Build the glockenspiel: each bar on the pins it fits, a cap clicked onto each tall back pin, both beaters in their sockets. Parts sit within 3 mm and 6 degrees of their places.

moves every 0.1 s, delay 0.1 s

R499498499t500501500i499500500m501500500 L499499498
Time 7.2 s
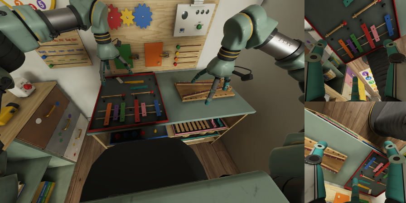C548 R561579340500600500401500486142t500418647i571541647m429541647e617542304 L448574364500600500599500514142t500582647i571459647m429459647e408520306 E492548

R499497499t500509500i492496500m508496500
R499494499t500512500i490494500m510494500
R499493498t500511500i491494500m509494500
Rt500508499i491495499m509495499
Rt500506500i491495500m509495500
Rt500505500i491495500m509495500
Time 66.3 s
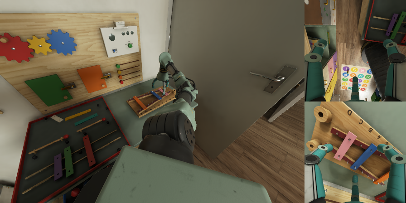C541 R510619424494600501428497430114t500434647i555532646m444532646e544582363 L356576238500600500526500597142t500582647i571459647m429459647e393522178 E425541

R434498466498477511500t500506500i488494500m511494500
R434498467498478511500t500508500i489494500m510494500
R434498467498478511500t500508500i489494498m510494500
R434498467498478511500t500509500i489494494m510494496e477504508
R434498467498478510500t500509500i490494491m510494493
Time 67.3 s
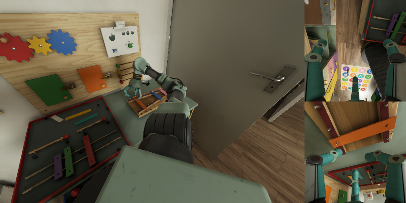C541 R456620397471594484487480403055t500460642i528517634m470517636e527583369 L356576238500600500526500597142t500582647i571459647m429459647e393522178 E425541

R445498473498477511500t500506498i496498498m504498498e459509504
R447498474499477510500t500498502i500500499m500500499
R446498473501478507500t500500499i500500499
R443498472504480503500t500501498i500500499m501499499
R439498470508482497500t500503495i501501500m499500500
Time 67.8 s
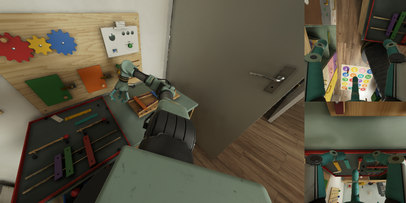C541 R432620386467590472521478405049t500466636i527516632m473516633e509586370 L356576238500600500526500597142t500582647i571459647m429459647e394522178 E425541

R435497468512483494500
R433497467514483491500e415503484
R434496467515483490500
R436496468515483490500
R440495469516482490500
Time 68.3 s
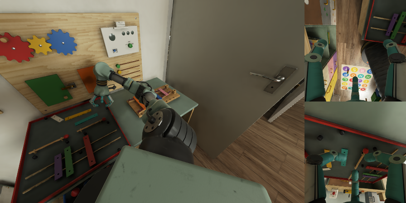C541 R407620374483596480543489410048t500468633i527516632m472516633e477586364 L356576238500600500526500597142t500582647i571459647m429459647e394522178 E425541

R446497472516482490500
R454500475515483490500e436485467
R463510480512487492500e450493468
R472520484508492495500
R483523489504496498500
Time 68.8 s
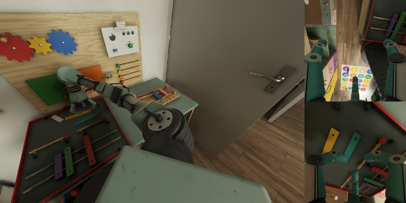C541 R387621364499600498562499422048t500468633i528516632m472516633e453582352 L356576239500600500526500597142t500582647i571459647m429459647e394522179 E425541

R492519494
R498511497
hold
R501501498
hold
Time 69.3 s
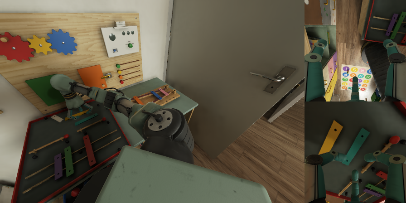C541 R383628363500600500564500423048t500468633i528516632m472516633e451585349 L356576239500600500526500597142t500582647i571459647m429459647e394522179 E425541

hold
hold
R502498499
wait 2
R503497499
hold
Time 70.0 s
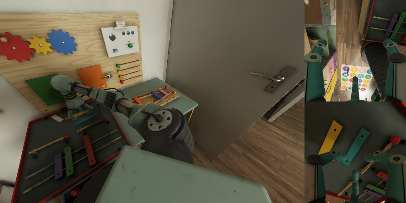C541 R383628363500600500564500423048t500468633i528516632m472516633e451585349 L356576239500600500526500597142t500582647i571459647m429459647e394522179 E425541

hold
hold
hold
R502512498
R503525498
R504538498
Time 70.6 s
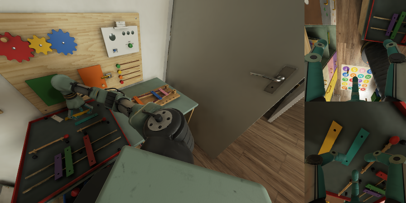C541 R384630363500600500564500423048t500468633i528516632m472516633e452587349 L356576239500600500526500597142t500582647i571459647m429459647e394522179 E425541

R503539499
R503531499
R502520499
hold
R501502498
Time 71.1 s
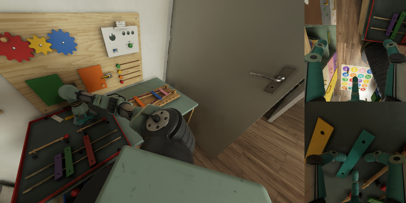C541 R385643363500600500564500423048t500468633i528516632m472516633e453593346 L356576239500600500526500597142t500582647i571459647m429459647e394522179 E425541

Rt500499501
hold
Rt500499502
Rt500499501
Rt500504500i496497500m504498500
hold
Rm504498500
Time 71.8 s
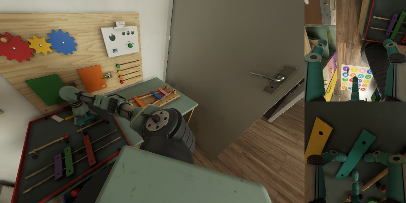C541 R384644363500600500564500423043t500471633i525514632m475514632e453593346 L356576239500600500526500597142t500582647i571459647m429459647e394522179 E425541

Rt500504500i496498500m504498500
Rt500501500i496498500m504498500
hold
Ri496498500m504497500
Ri496497500m504497500
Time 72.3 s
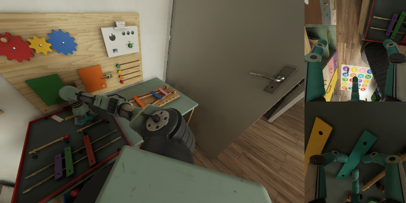C541 R384644363500600500564500423036t500472632i521513632m479513632e453593346 L356576239500600500526500597142t500582647i571459647m429459647e394522179 E425541

hold
Ri496497500m499500500
Ri496497500
Ri496497500
Rt500504499i498498499m504497499
Rt500506498i496496497m507495497
Rt500508497i494494495m509494495
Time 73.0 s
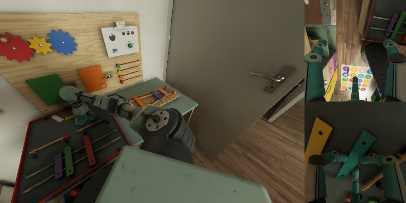C541 R384644363500600500564500423032t500471633i517511633m481512632e453593346 L356576239500600500526500597142t500582647i571459647m429459647e394522179 E425541

Rt500508497m507495496
Rm504495497
Rm502495498
hold
Ri497493497m501494498
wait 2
R502493499
R502485499i498492497
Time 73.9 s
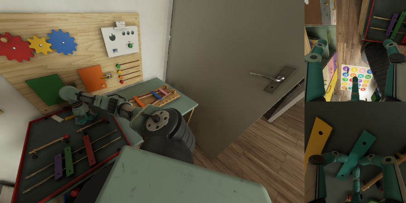C541 R384644363500600500564500423028t500472632i515511631m485511631e453593346 L356576239500600500526500597142t500582647i571459647m429459647e394522179 E425541

R503470500
R505455501i496495496m504495497
R512443504
R519439507499501501500
R522450509495504503500
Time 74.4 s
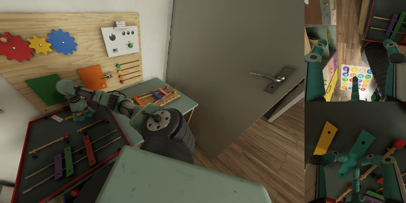C541 R386630363500600500564500423025t500472634i513510630m487510630e455585352 L356576239500600500526500597142t500582647i571459647m429459647e394522179 E425541

R523466509491509506500
R523480510487512508500
R525487511484515509500
R530491514483515510500
R535494516483515510500
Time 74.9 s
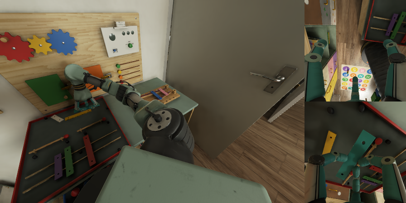C541 R395618368490599486553494415025t500472634i512510629m487510630e469583362 L356576238500600500526500597142t500582647i571459647m429459647e394522178 E425541

R541497518484515510500
R544498520484515510500
R547499521484516510500e560510512
R549498522484516510500
R551499523486516509500
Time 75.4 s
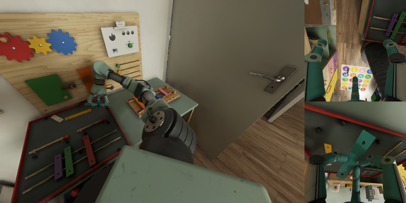C541 R411617375471590468535479409025t500472634i512510629m487510630e493586368 L356576238500600500526500597142t500582647i571459647m429459647e394522178 E425541

R551498523488516506500
R547498521493517501500
R544497518498519494500
R542498517501520490500e539478504
R542498517502521488500e535476503
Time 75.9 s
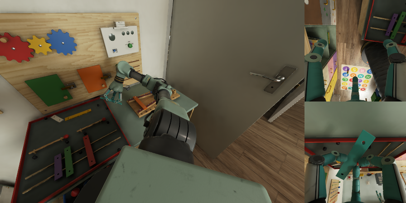C541 R430617384459585467513469406025t500472634i512510629m487510630e516581371 L356576238500600500526500597142t500582647i571459647m429459647e393522178 E425541

R543498517502521487500e532478501
R545498518502521487500
R547498519503520487500
R549498520503520487500
R550497521503520487500
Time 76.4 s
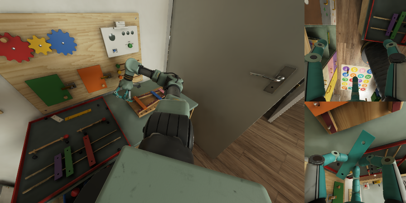C541 R448617393467592481479473406025t500472634i512510629m487510630e529576370 L356576238500600500526500597142t500582647i571459647m429459647e394522178 E425541

R551497522502521487500
R551497522502521487500
R551498522502521488500
R551498522503521488500
R551498523503521487500
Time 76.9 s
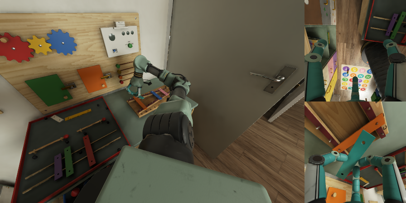C541 R469617403480598492448482416025t500472634i512510629m487510630e537577367 L356576238500600500526500597142t500582647i571459647m429459647e393522178 E425541

R549498522503521487500
R547499521502521487500
R540503517502519488500
R534508514502517490500
R526519511502511493500
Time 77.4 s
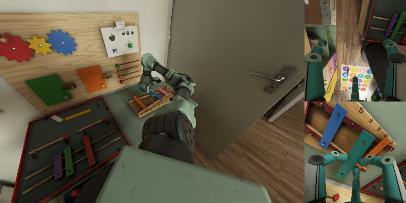C541 R488618412495600499424496435025t500472634i512510629m487510630e541576366 L356576238500600500526500597142t500582647i571459647m429459647e393522178 E425541

R521528509501506496500
R513528505
R507520502
R503510499
R501504499
